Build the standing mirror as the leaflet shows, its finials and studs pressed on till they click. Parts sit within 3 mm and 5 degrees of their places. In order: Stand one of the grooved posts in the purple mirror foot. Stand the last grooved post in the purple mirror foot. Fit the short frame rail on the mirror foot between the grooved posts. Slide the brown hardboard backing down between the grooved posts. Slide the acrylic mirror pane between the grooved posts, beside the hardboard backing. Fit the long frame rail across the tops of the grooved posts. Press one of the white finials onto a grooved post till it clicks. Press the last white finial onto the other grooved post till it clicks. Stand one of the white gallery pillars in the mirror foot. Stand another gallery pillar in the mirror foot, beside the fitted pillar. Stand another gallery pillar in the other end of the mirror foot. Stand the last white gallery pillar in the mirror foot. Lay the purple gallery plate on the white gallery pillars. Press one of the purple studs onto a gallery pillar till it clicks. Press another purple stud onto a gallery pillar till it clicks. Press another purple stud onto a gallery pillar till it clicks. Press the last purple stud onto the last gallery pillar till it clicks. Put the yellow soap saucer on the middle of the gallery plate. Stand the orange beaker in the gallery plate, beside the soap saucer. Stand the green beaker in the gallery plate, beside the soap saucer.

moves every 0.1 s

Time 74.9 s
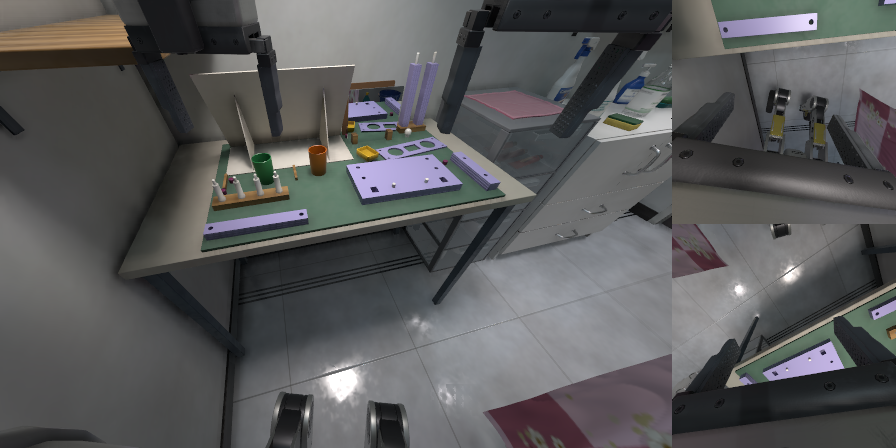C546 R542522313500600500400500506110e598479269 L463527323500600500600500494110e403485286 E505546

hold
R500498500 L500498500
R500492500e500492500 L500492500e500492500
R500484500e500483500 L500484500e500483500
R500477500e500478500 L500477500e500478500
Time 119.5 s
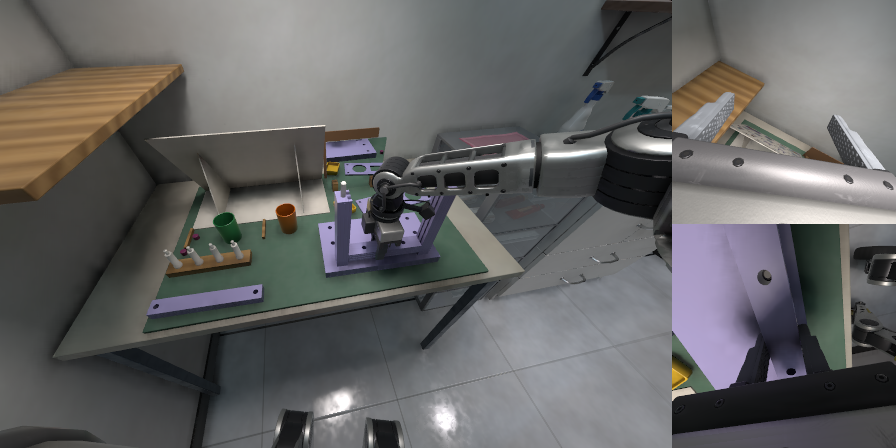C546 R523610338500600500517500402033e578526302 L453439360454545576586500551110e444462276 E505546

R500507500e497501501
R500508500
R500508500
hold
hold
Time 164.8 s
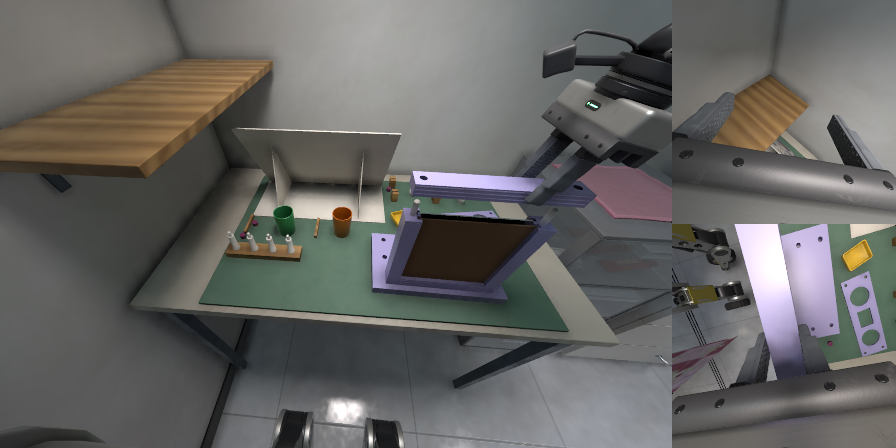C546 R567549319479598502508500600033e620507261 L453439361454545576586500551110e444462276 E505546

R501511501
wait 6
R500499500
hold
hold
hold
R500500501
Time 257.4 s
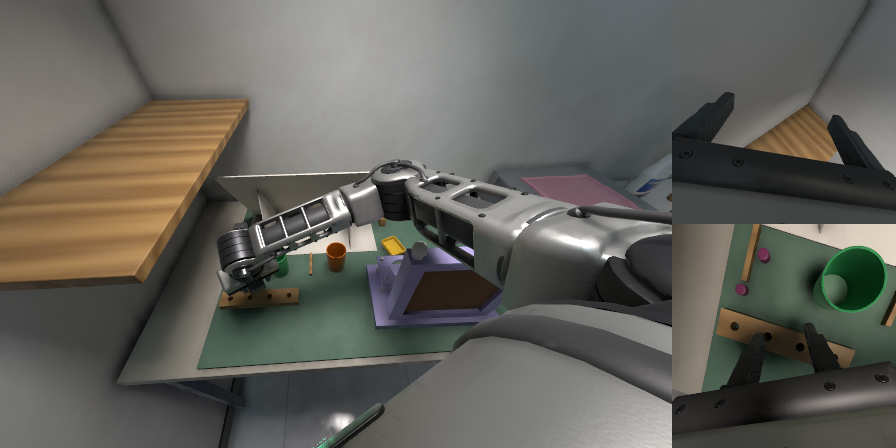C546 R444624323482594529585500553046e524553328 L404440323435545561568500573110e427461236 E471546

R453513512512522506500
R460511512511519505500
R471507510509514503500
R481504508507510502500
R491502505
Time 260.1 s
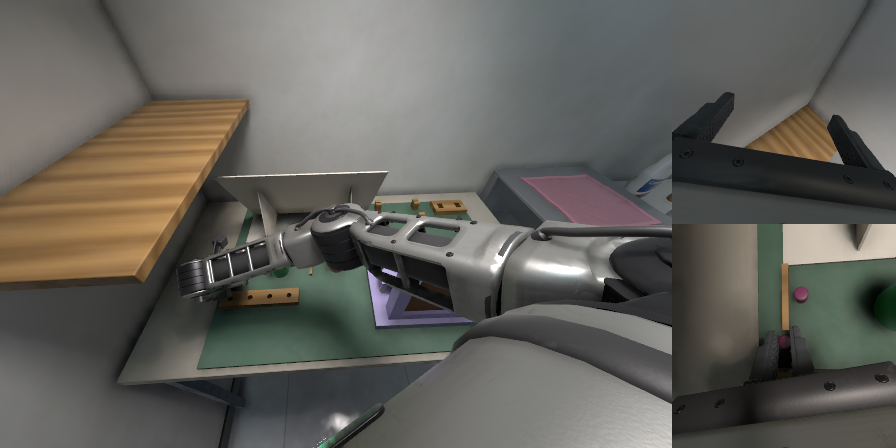C546 R426635332486586548596500526015e500561309 L404440323435545561568500573110e427461236 E471546

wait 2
R499501499
hold
R499499499500499500500
R499492499500497500500
R499484500500494500500
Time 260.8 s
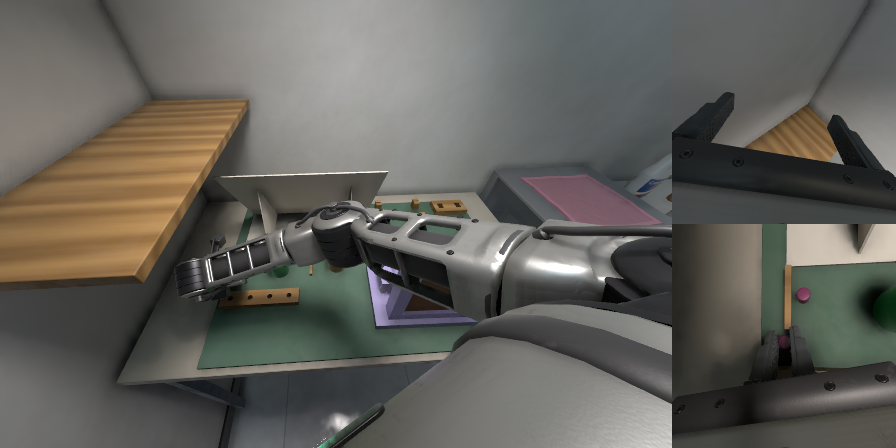C546 R426633332485586548596500530015e501560310 L404440323435545561568500573110e427461236 E471546

R502479500500488500500
R504478499500481500500
R510476499500475500500e530479530
R517475498500471500500e537478531
R524478496500468499500e545479529
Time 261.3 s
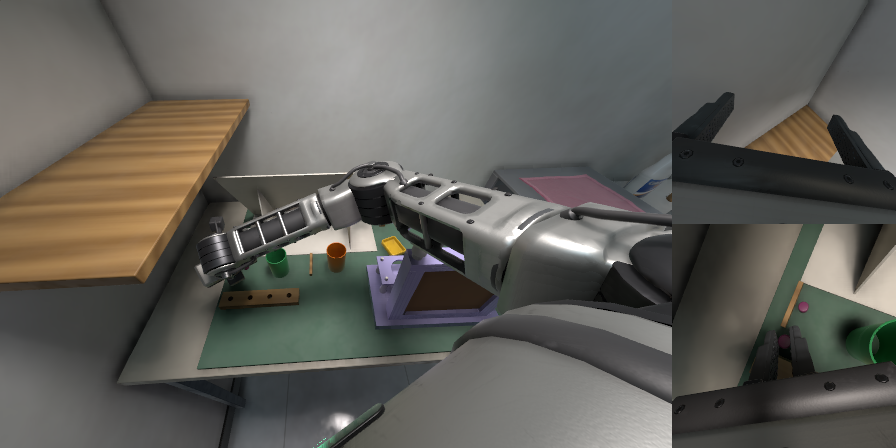C546 R431620331466586538574500567015e515552324 L404440323435545561568500573110e427461236 E471546

R528483495499467499500e547480524
R531487496499468500500e547480519
R532490496500468500500
R533492495500468500500
R534494494500468500500
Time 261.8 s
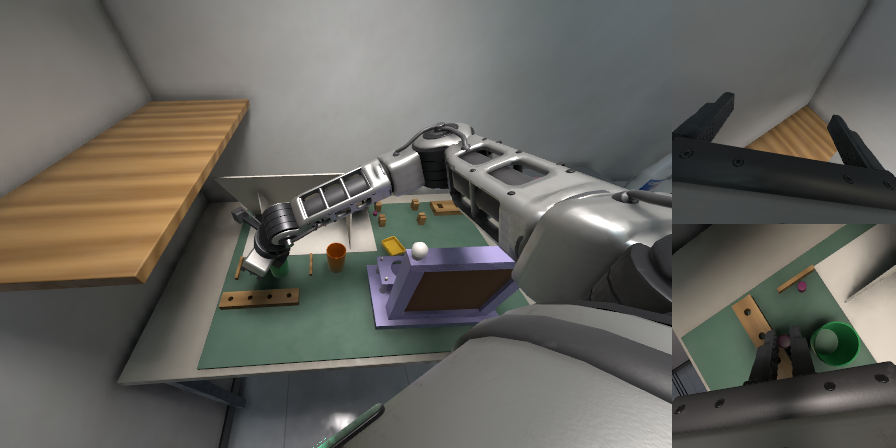C546 R449614328451586511522500598015e540541334 L404440323435545561568500573110e426461236 E471546

R535496494500468499500
R534496495500468499500
R534497495500469499500
R535497495500469500500
R536497495499468500500
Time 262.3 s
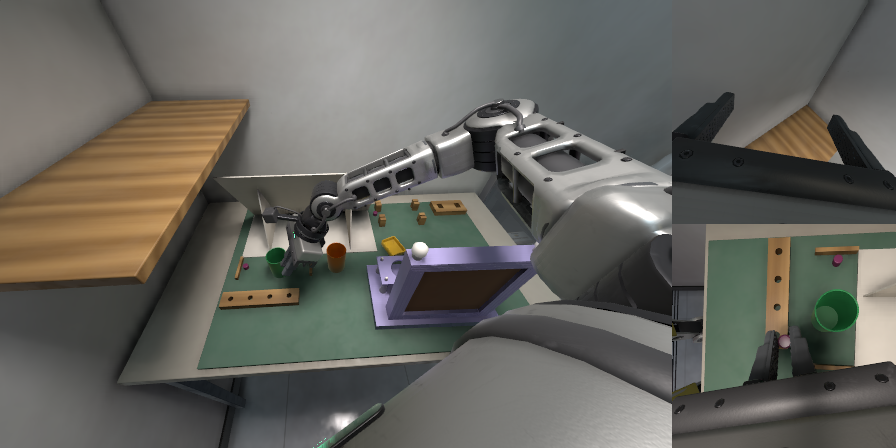C546 R468611326453587482464499593015e558533335 L404440323435545561568500573110e426461236 E471546

R537496495499467500500
R538496494500467500500
R538496494500467500500
R539497495500466500500
R539497497500466500500
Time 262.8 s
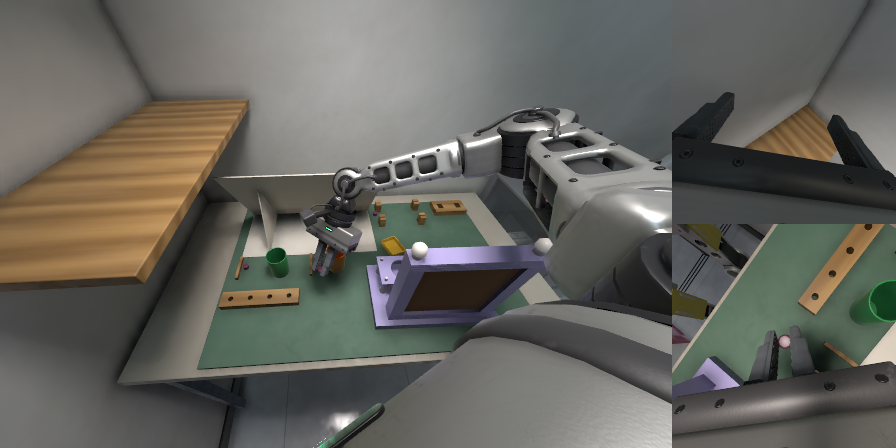C546 R490609324472586458416500554015e569534332 L404440323435545561568500573110e426461236 E471546

R539496497500467500500e507496498
R539496497501467499500e505493499
R540496497501467499500e507493498
R540497498500468500500
R540498499500468500500
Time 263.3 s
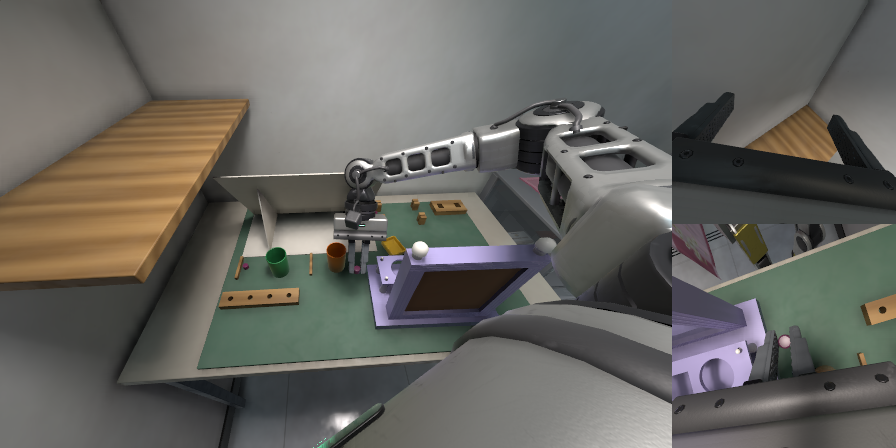C546 R511607323501587450400499496015e574532331 L404440323435545561568500573110e427461236 E471546

R540499499500467499500
R536503499500469499500
R532508500500473500500
R522510500500479500500
R511510501500485500500
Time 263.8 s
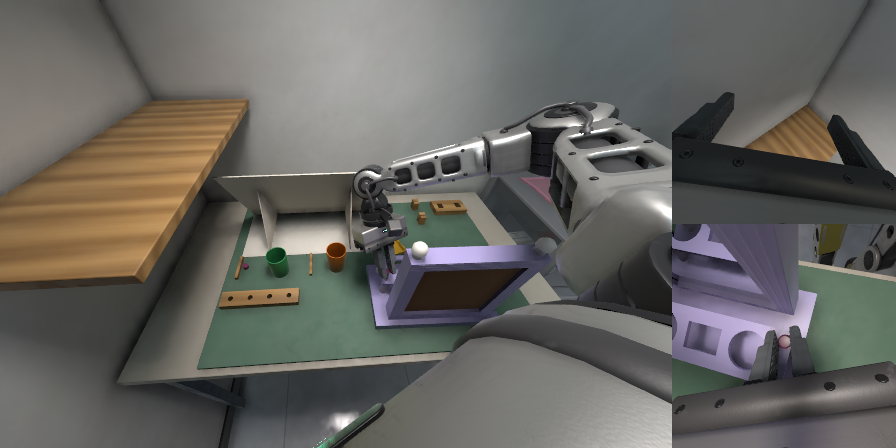C546 R528610323525587457414500449015e577532329 L404440323435545561568500573110e427461236 E471546

R504507501500492499500
R501503500
hold
hold
R500501500
R501503500
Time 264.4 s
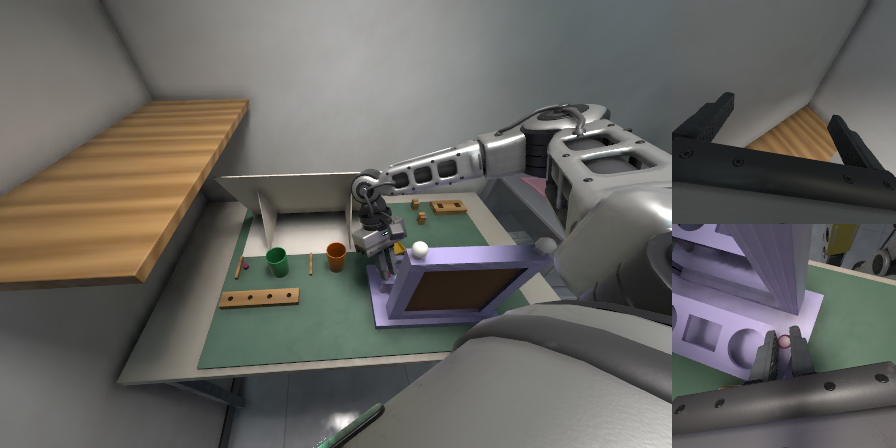C546 R528612323528586458416500445015e576532330 L404440323435545561568500573110e427461236 E471546

R501505500
R500506500
R500507500
R500507500e498500501
R500507500e498500501
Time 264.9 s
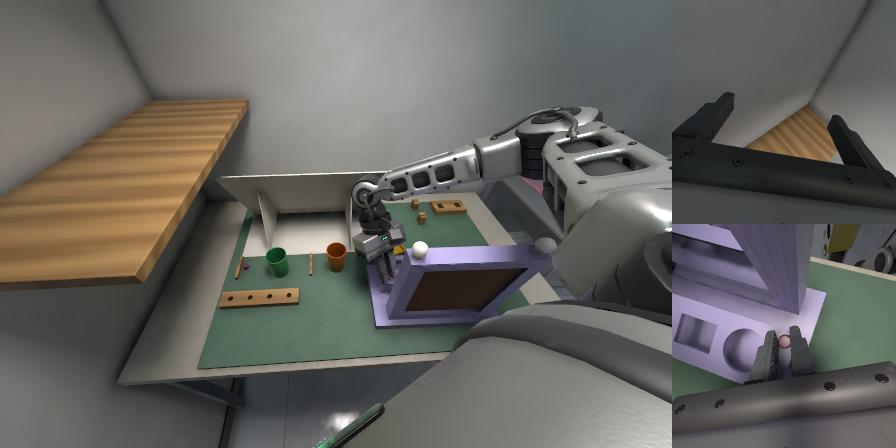C546 R529615323528586458416500445015e575534330 L404440323435545561568500573110e427462236 E471546

R500506500e497502501
R500508500e497502501
R500510500
R501512499
R501513499
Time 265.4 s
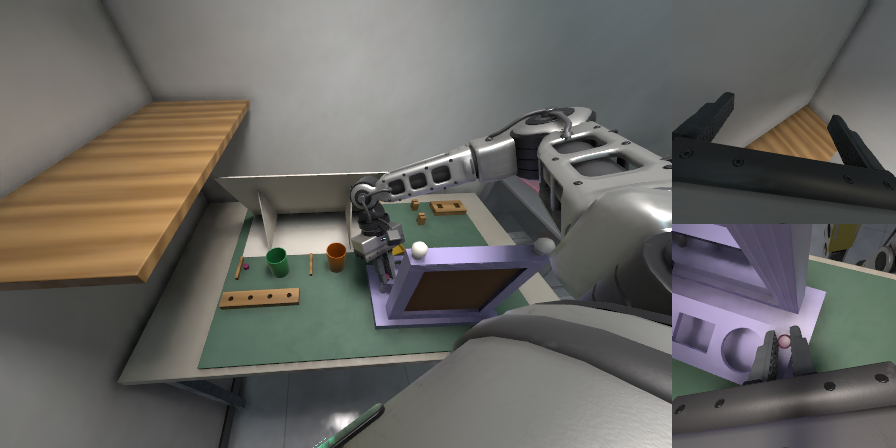C546 R528616323528586458416501445016e574534331 L404440323435545561568500573110e426462237 E471546

R501512499
R501509499
R501502499
R501495499
R501494500
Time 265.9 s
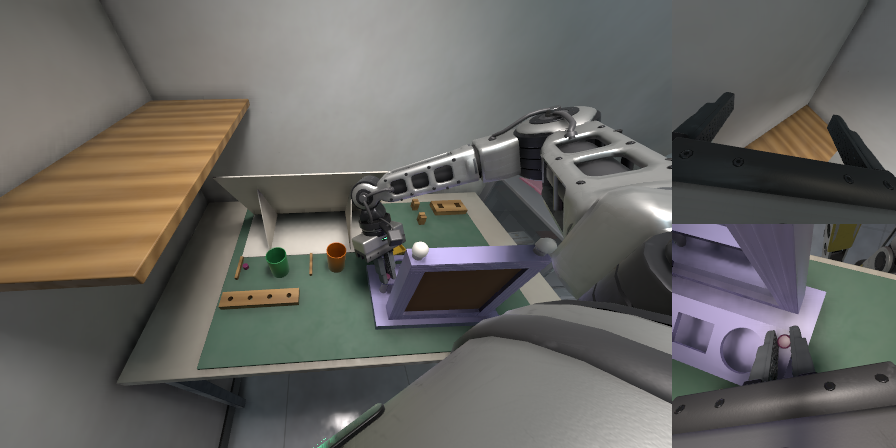C546 R529615323527587458416500445015e575533330 L404440323435545561568500573110e426461236 E471546

hold
hold
R500499500
R500500500
R500503500
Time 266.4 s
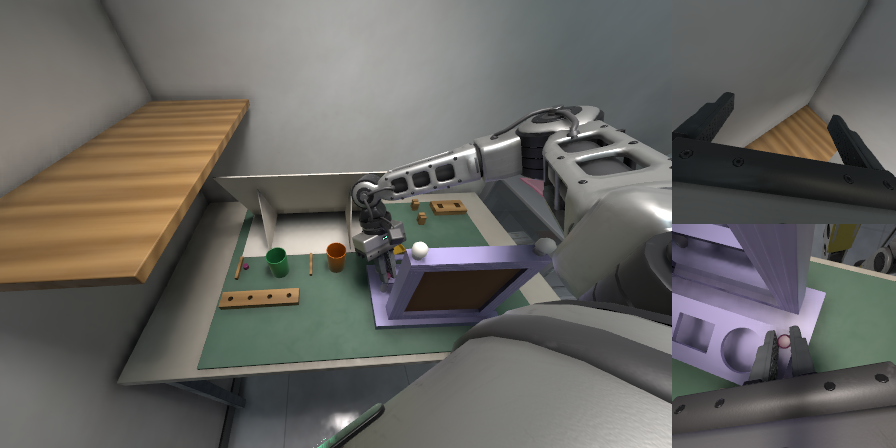C546 R529615323527587458416500445015e575533330 L404440323435545561568500573110e427461236 E471546

R500506500
hold
R500502500500500500515
hold
hold
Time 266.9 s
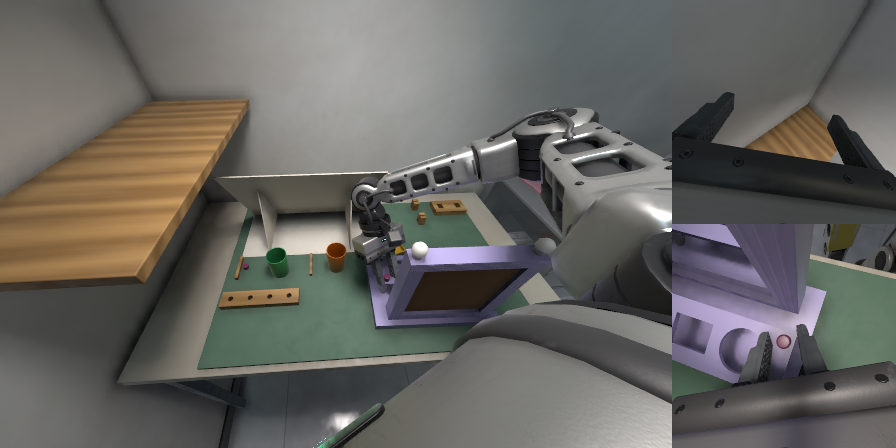C546 R529616323528587458416500445030e575534330 L404440323435545561568500573110e426461236 E471546

hold
R500499501
R497491504
R493482508500501500500
R487477510501507501500
R478476509502514501500
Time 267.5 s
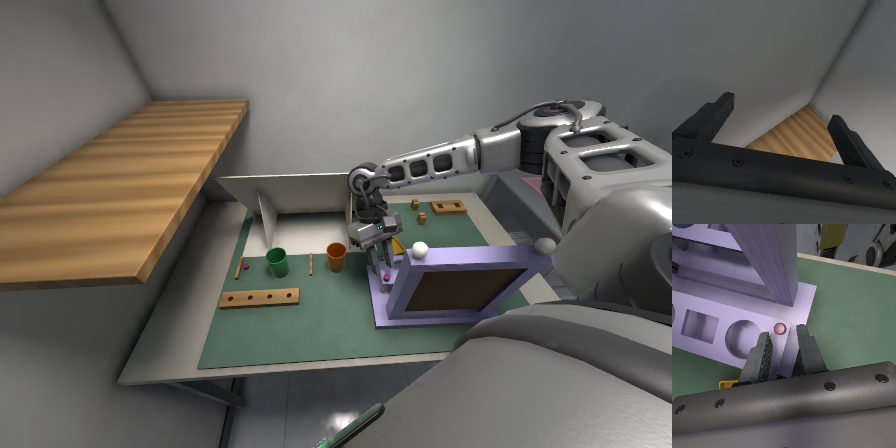C546 R524608326524587457412500452030e574532330 L404440323435545561568500573110e426462236 E471546

R464481505502523501500
R451488501503529501516
R446494498504532501500e481499507
R445497497504533501500e479499507
R448498497504531500500e480499506
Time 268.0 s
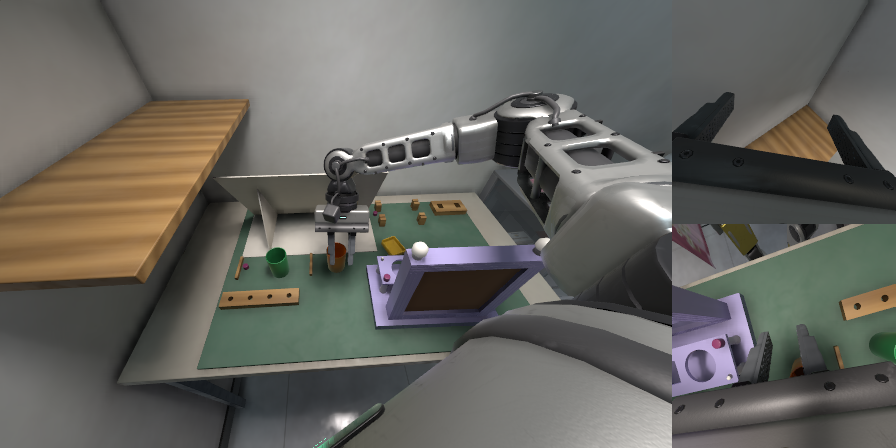C546 R497603326498590457400500506030e566530333 L404440323435545561568500573110e426461236 E471546

R454499497503527500500e481500505
R466499498502521500500e487500503
R478499499502514500500e491499502
R489500500501507500500
hold
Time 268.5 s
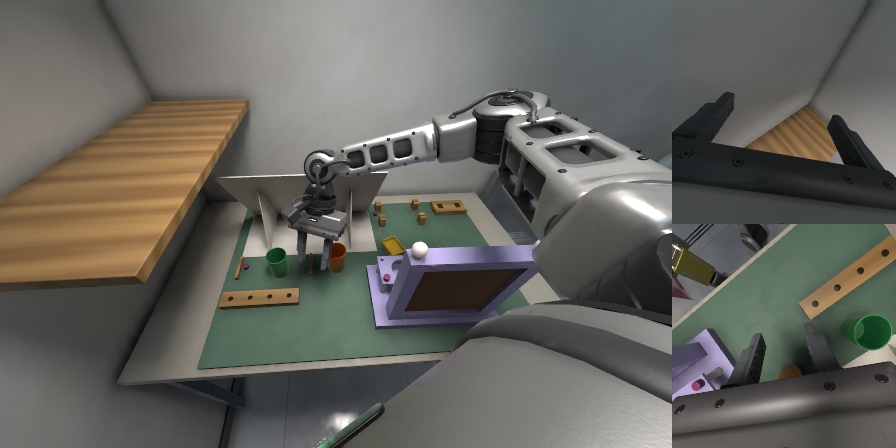C546 R484603325487592462406500533046e559530335 L404440323435545561568500573110e426461236 E471546

hold
hold
hold
hold
R501500500
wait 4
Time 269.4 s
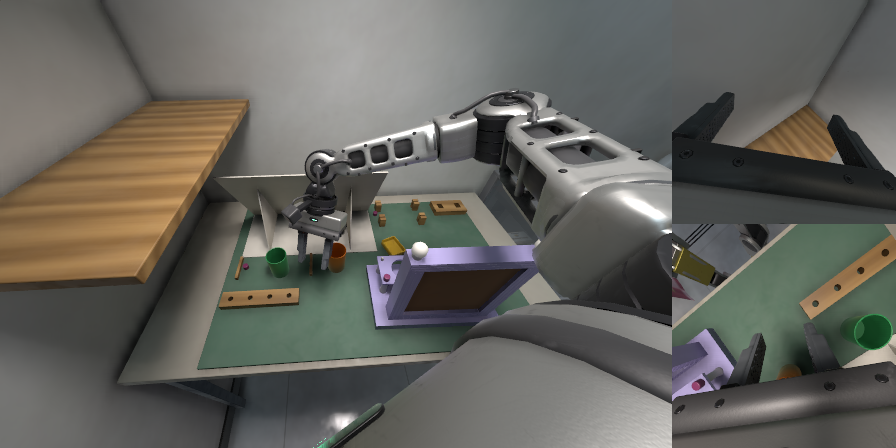C546 R484603325487591462406500533046e559530335 L404440323435545561568500573110e426462236 E471546

Re502509499
Re504516498
Re506517497
hold
hold
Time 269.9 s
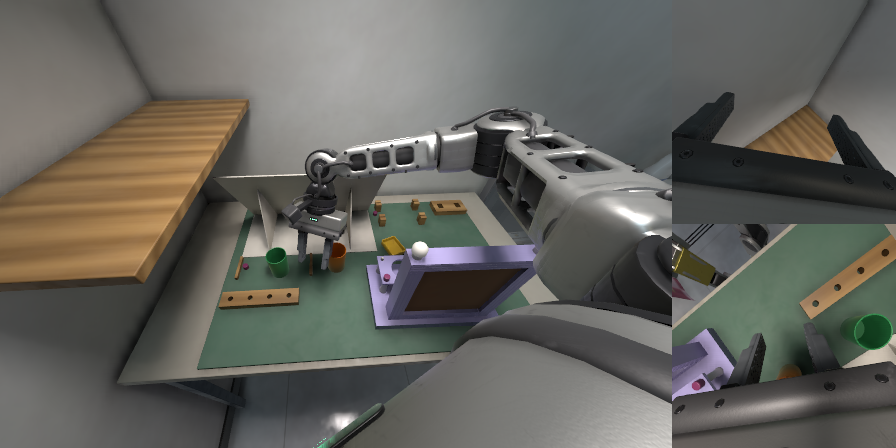C546 R484603325487591462406500533046e560536334 L404440323435545561568500573110e427461236 E471546

hold
R494495498501504500500
R486492497502509500500
R476498495502514499500
R467506493502518499500
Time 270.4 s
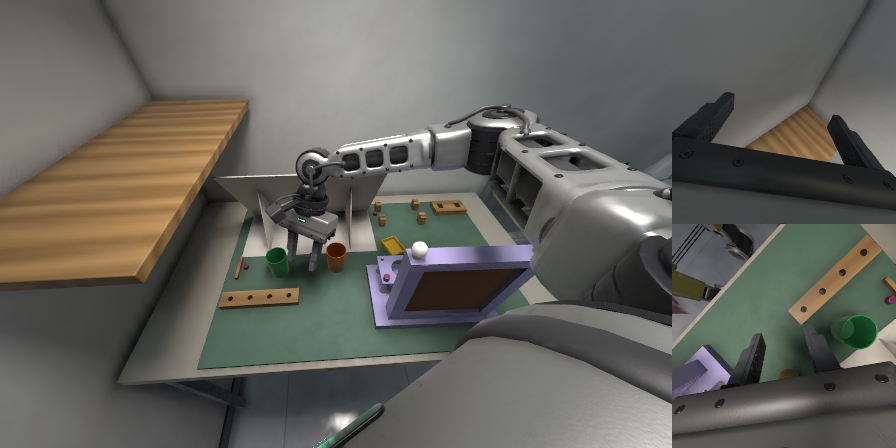C546 R476602323482593467412500548046e558535335 L404440323435545561568500573110e426461236 E471546

R460515493502522499500
R457520495502525498500
R457523502502525498500
R459524510502525498500
R462525518502526498500
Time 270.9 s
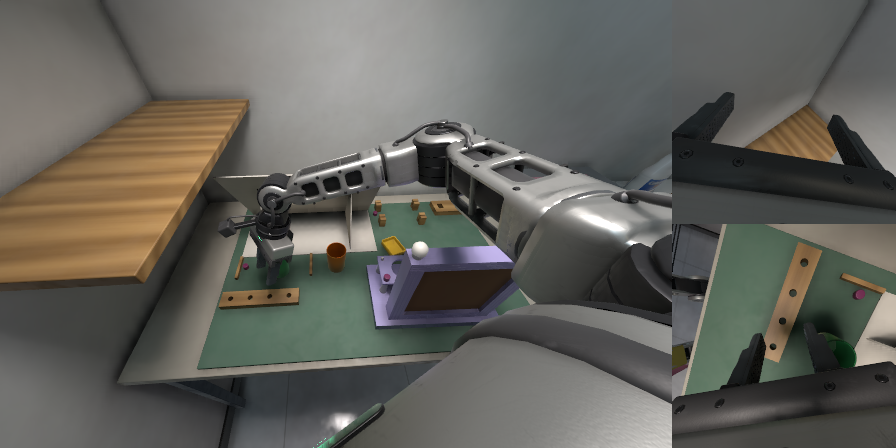C546 R455612323474594479439501579046e539540335 L404440323435545561568500573110e427461236 E471546

R464525524502526498500
R466525529502526498500
R469524531502526497500
R473521531501524497500
R478518528501520498500
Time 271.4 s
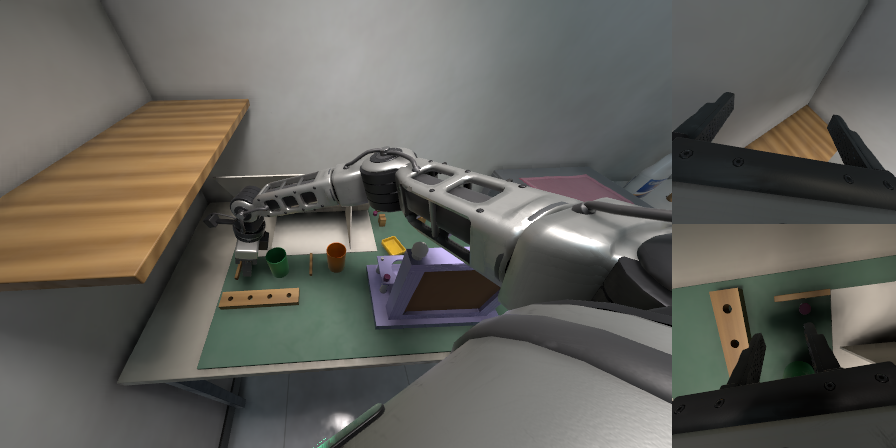C546 R436626338473596496486501599046e519548328 L404440323435545561568500573110e427461236 E471546

R485513522501515499500
R490508515501510499500
R495504508501505499500
hold
hold
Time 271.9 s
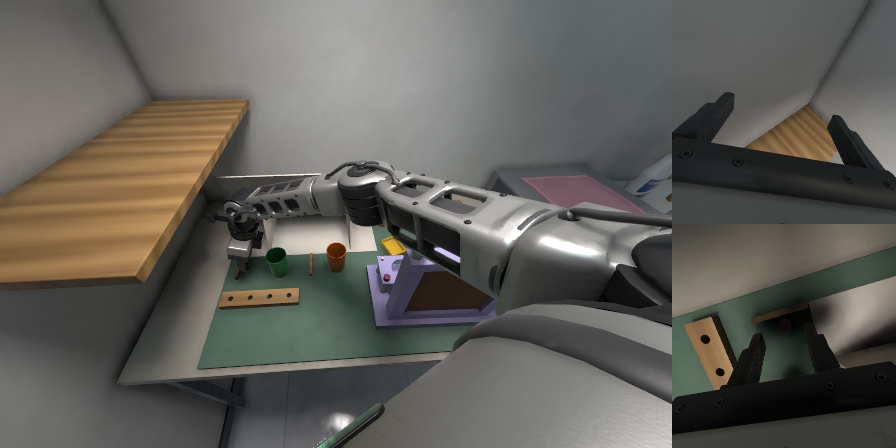C546 R432629344474597500498500600046e510550322 L404440323435545561568500573110e427461236 E471546

R501500501
hold
R500500501
hold
hold
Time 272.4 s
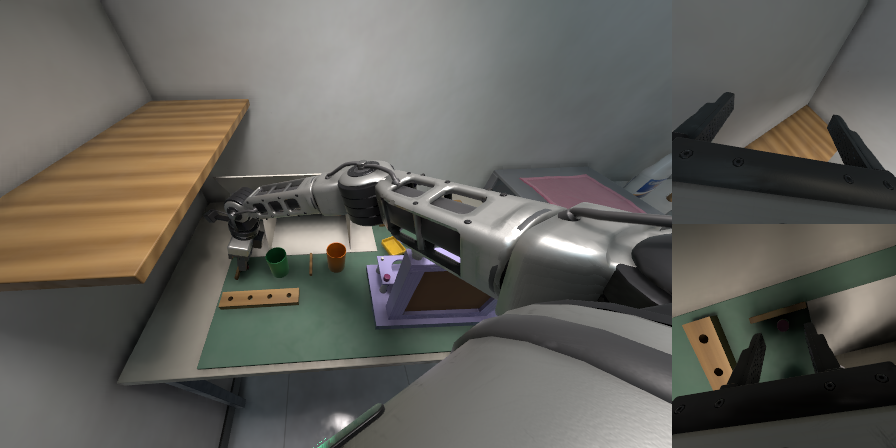C546 R432629344474597500498499600046e510550323 L404440323435545561568500573110e427461236 E471546

R498509500
R497517500499501500500
R496517500
R497513501
R498507500
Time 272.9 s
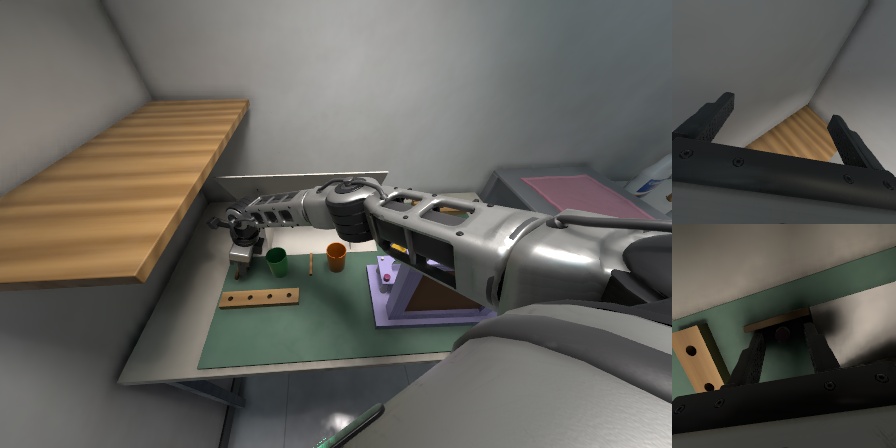C546 R431636344474597499499500600046e506555318 L404440323435545561568500573110e427461236 E471546

hold
hold
R500500500501500500460
R500500501501500500460
R500500501500500500460
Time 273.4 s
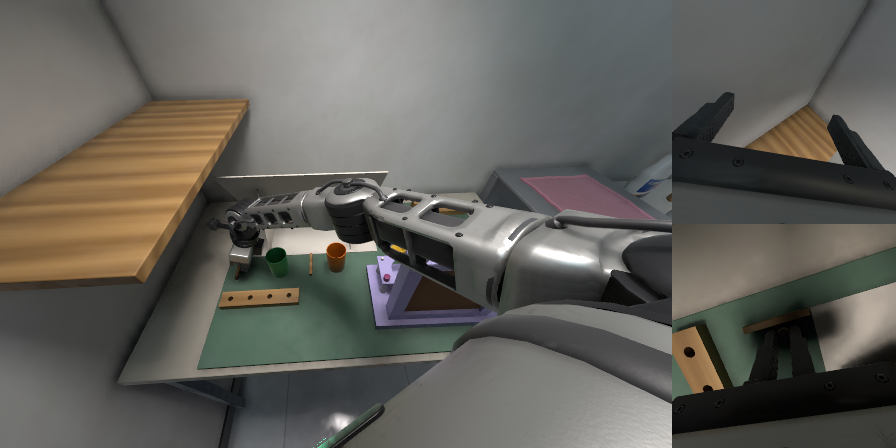C546 R430636344474597500499500600015e505555317 L404440323435545561568500573110e427461236 E471546

R500499500500500500485
hold
hold
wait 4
R499500499
hold
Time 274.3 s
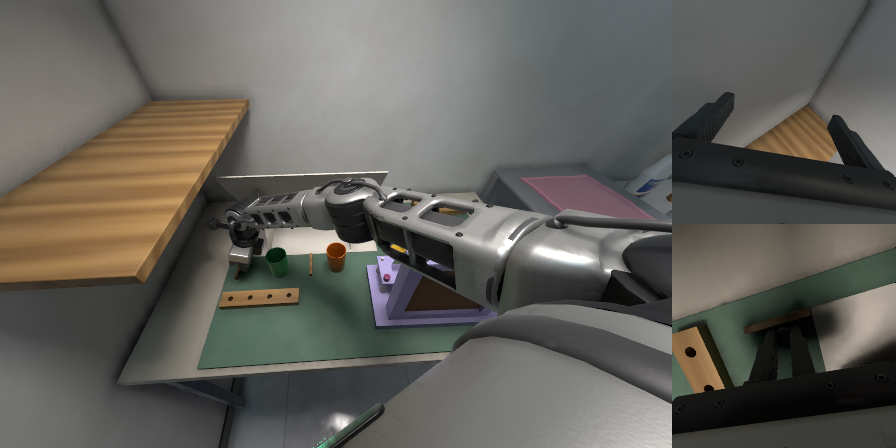C546 R430636344474597500499500600015e505555317 L404440323435545561568500573110e427461236 E471546

hold
hold
R501490499500498500500
R503480497500494500500
R511475491500488500500
R520475481499481500500
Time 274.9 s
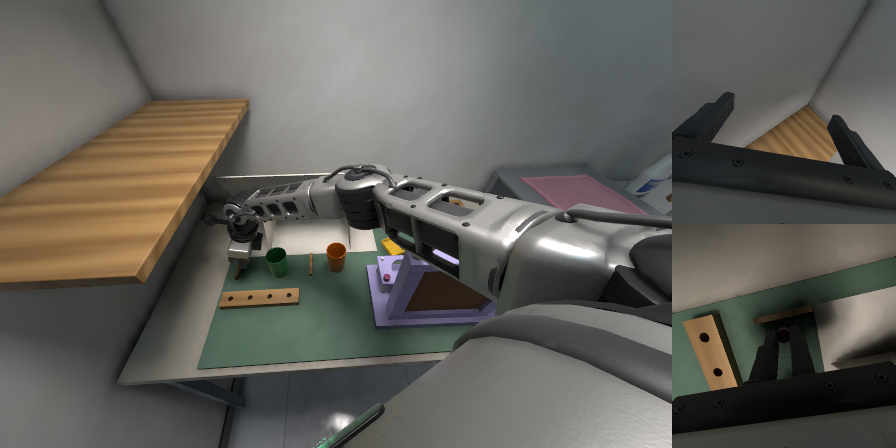C546 R432629342474597498490499599015e511550323 L404440323435545561568500573110e427461236 E471546

R530479472499477500500
R536483466499475500500
R539486464499473500500
R540487464499473499500
R541487466500473499500
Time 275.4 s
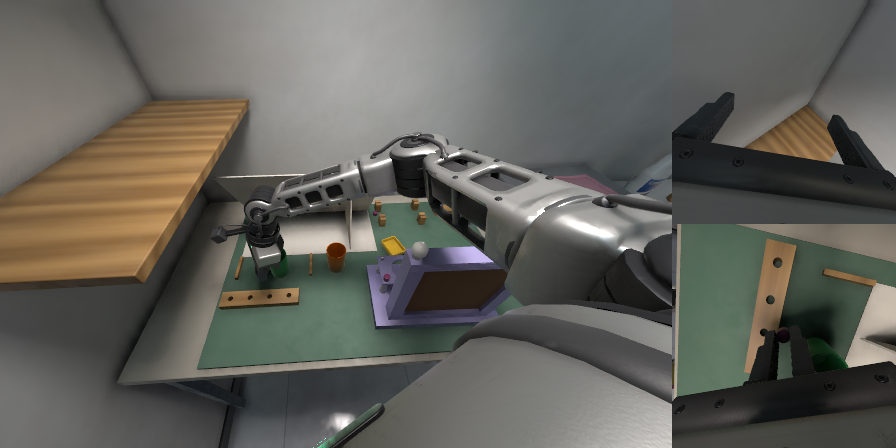C546 R452619325478596486445499584015e532543333 L404440323435545561568500573110e427461236 E471546

R542486469500473500500
R542485474499475500500
R544486480499476499500
R546485488499475499500e534485501
R549485495499474499500
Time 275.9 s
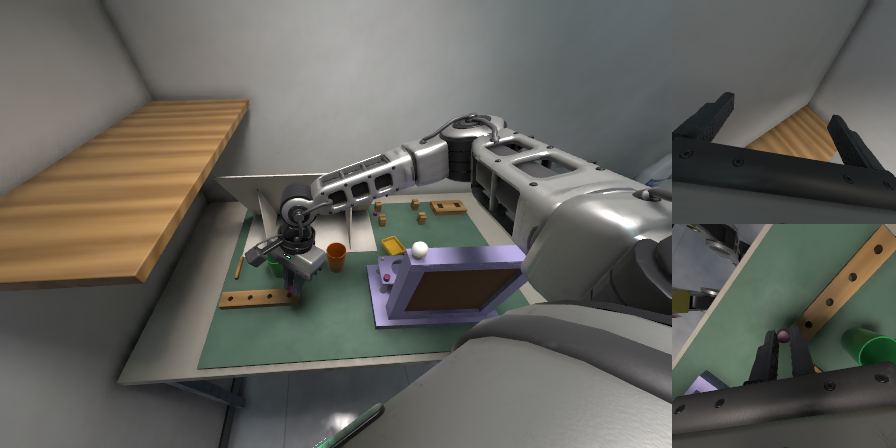C546 R476611313487597478413499549015e551537335 L404440323435545561568500573110e427461236 E471546

R549484503500474499500
R548485511500474499500
R547485519499473500500
R546485525500473500500
R545486528500474499500
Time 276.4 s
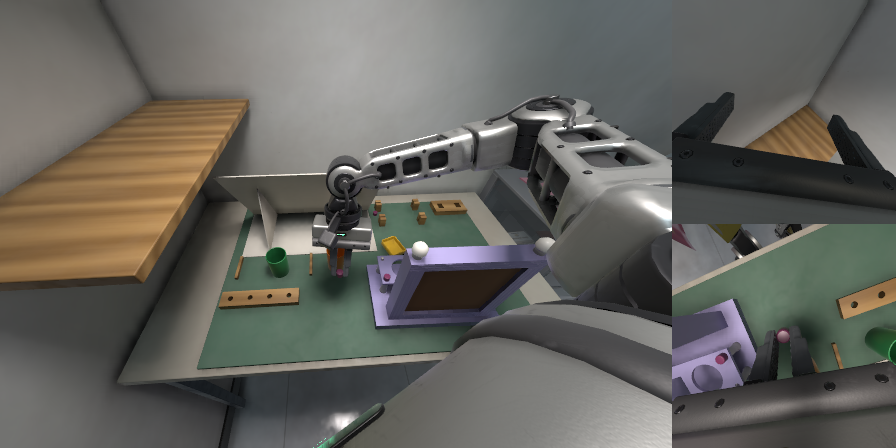C546 R502602320499597474400499501015e572531331 L404440323435545561568500573110e427461236 E471546

R543487529500474499500e524489490
R542488530500474499500
R540490529500475500500
R533499523500478500500
R524511517500482499500
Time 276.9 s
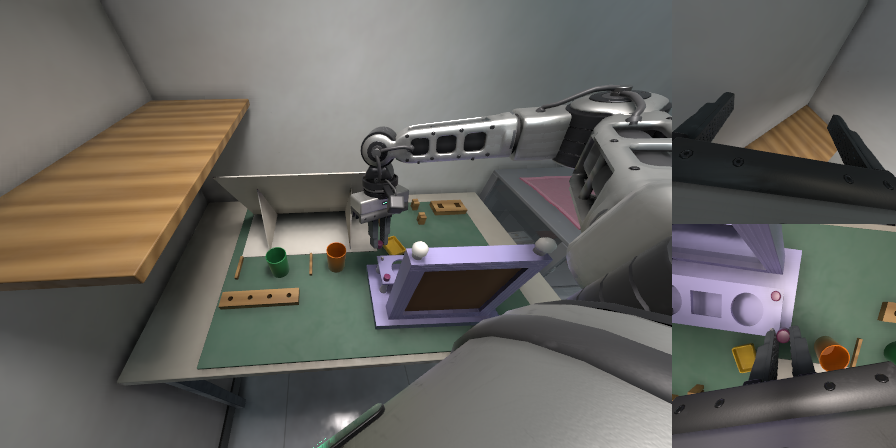C546 R523597336510597476410499456015e584527326 L404440323435545561568500573110e427461236 E471546

R514525510500488499500
R506533505501493500500
R501530501
R500521500
R500510500500500500500
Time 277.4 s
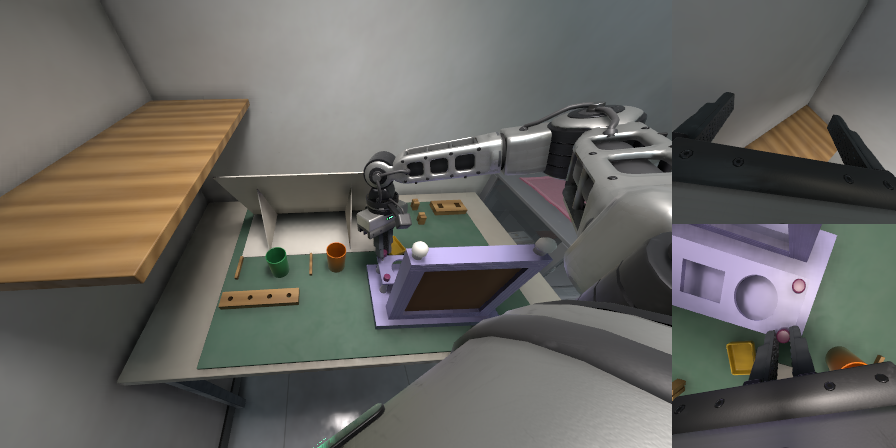C546 R527611339514597478416500445015e582532327 L404440323435545561568500573110e427461236 E471546

hold
R499500500
hold
R500500500
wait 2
R500501501501500501500
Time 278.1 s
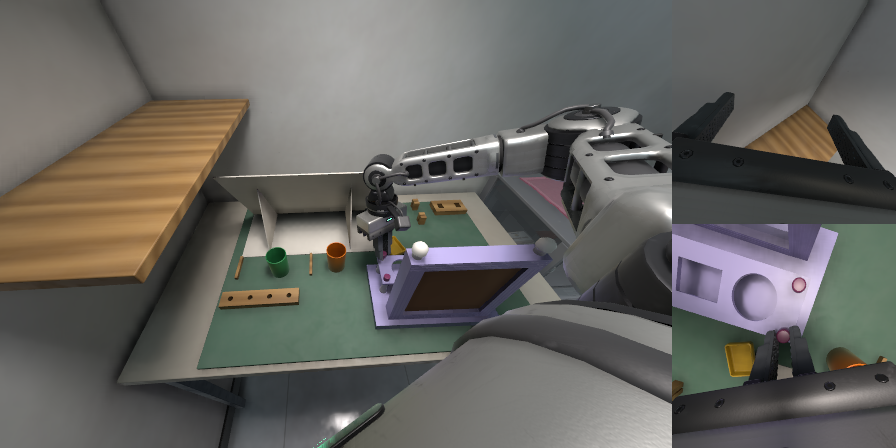C546 R527612339514597478416500445015e582532327 L404440323435545561568500573110e427461236 E471546

R499504501
R499506500
R500507500
R500507500
R500507500
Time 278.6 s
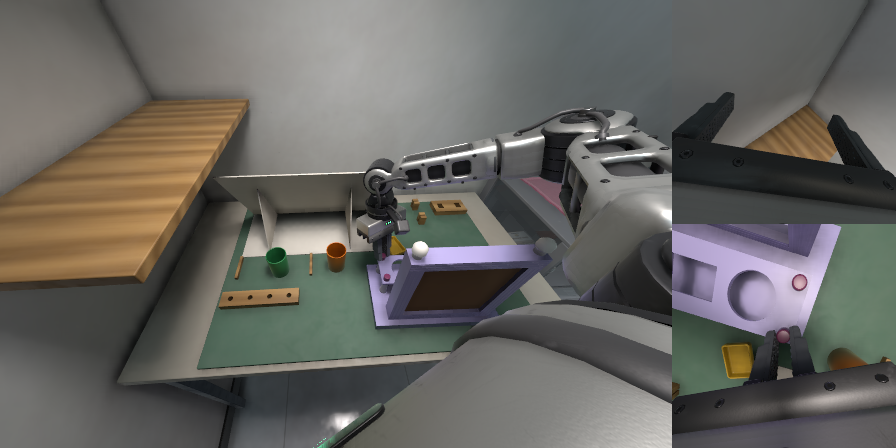C546 R527615339513597479416500445015e581533327 L404440323435545561568500573110e427461236 E471546

R500507500e497498502
R500506500e496500502
R500509500e498501501
R501511500e500502500
R501512499e499505500
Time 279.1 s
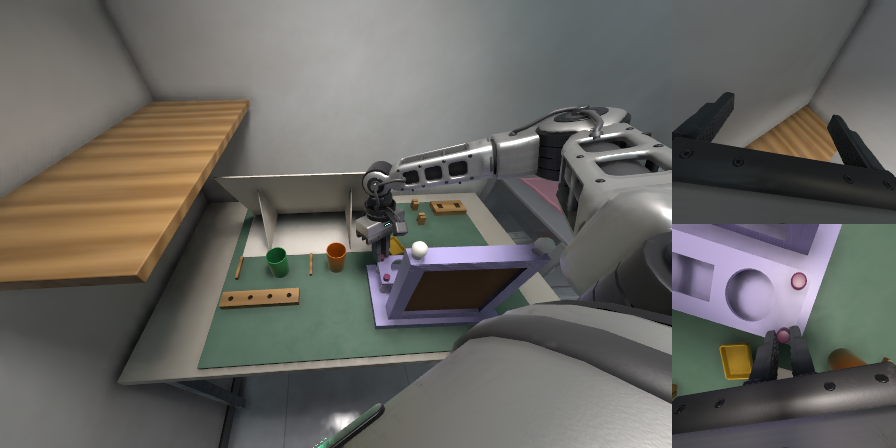C546 R526616340513597479416500445015e580533328 L404440323435545561568500573110e427462237 E471546

R501513499
hold
R501507499
R501499499
R501495499
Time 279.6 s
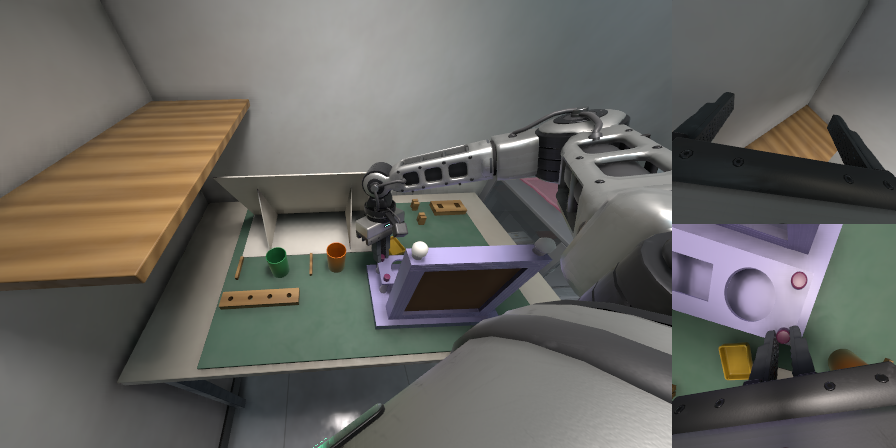C546 R527617339513597479416500445015e581533327 L404440323435545561568500573110e426461236 E471546

hold
hold
hold
hold
R500502500
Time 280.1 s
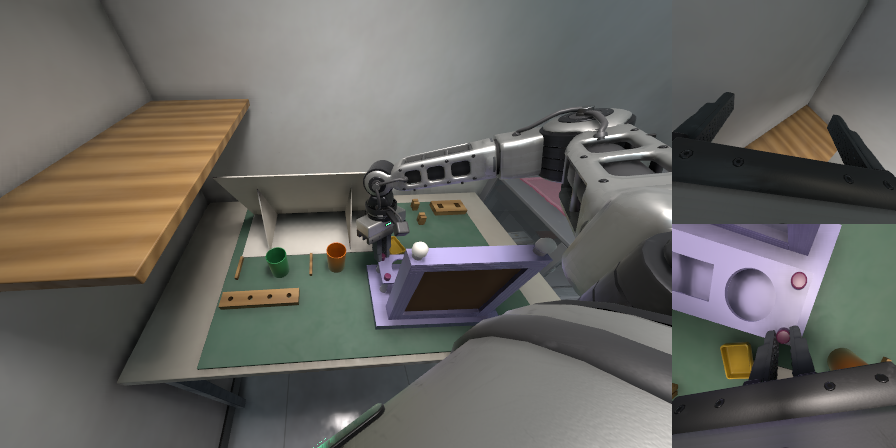C546 R527616339513597479416500445015e581533327 L404440323435545561568500573110e427461236 E471546

R500504499
R500504499
R500502500500500500515
hold
hold
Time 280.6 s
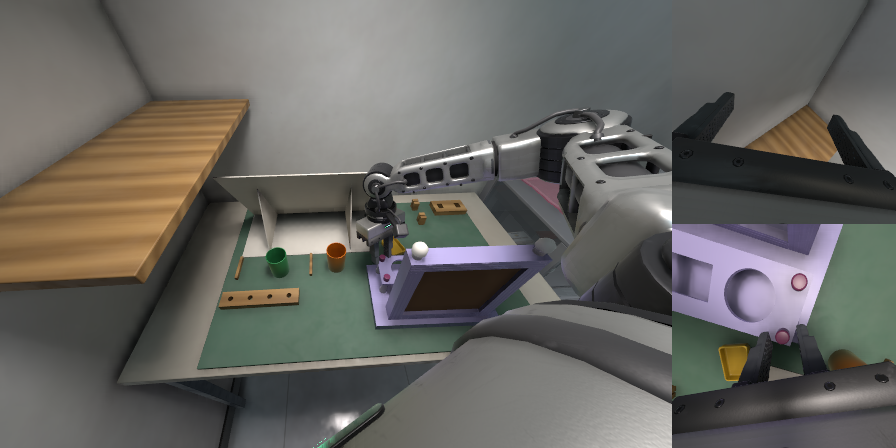C546 R527617339513597479416500445030e581533327 L404440323435545561568500573110e427461236 E471546

hold
R500498500
R499490502
R497480505
R492472506
R487466507501500501500
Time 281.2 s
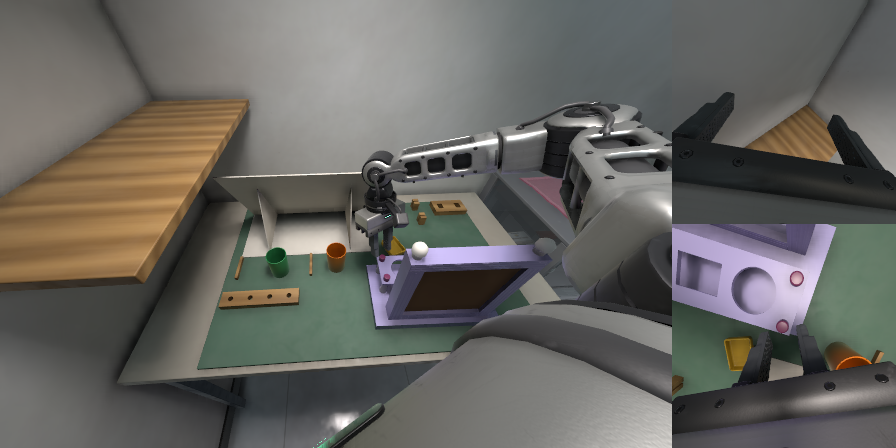C546 R525609341513597480416500445030e581531327 L404440323435545561568500573110e426461236 E471546

R478462507503500502500
R470461507504500502500
R464462506503500502500e479485510
R462463506503500502500e474484511
R462464506504500502500e473486510
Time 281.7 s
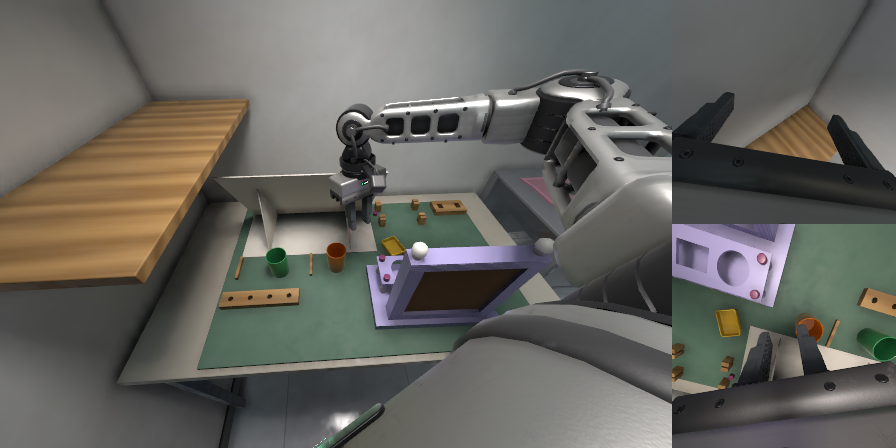C546 R508588344509599485416499445030e572523331 L404440323435545561568500573110e427461236 E471546

R462465506504500502500e470485509
R462465506503500502500
R462464506503500502500
R462464505504500503500
R461465505504500503500
